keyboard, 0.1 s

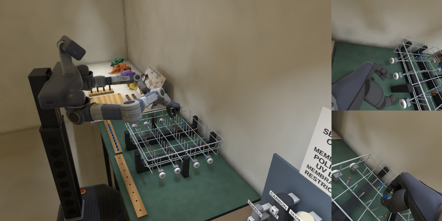R 50 765 1341, 7 100 5, 80 -9 59, 0, tips 15 36 124, 16 57 126, 7 44 67, -10 42 60, -21 40 54. L -107 814 1619, 4 47 -88, -86 -43 -27, 46, tips 14 -16 124, 23 -77 125, 6 -78 125, -10 -40 66, -22 -39 59. Base. Camera 986, 0 48 88, 100 0 0

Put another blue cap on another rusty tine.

R> d21 f4 s10 e2 thumb 0 1 -1 middle 0 0 -1 ring 0 1 -1 little 0 0 -1 L> x1
